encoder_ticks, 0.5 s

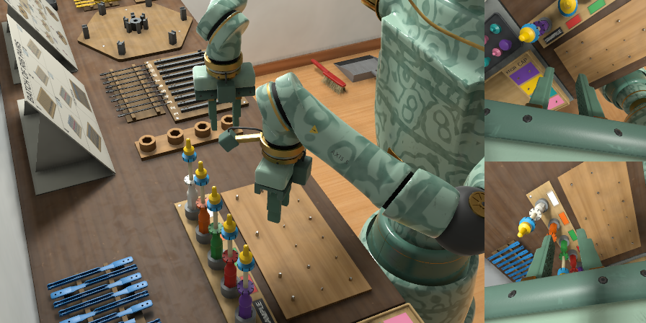R joints 131 17 -124 88 -81 83 136, 520 -93 1031, 0 0 -100, -97 25 0, 32. L joints 93 31 -69 93 138 -138 -113, 521 155 1030, 0 0 -100, -71 -70 0, 32. Torso joints 293. Base. Camera 829 732 1706, -29 -69 -66, -92 39 0
3541,2241,635,3054,1128,2997,3601,32,3109,2400,1258,3102,3614,482,761,32,293,0,0,2048

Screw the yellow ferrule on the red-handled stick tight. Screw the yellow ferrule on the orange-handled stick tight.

done
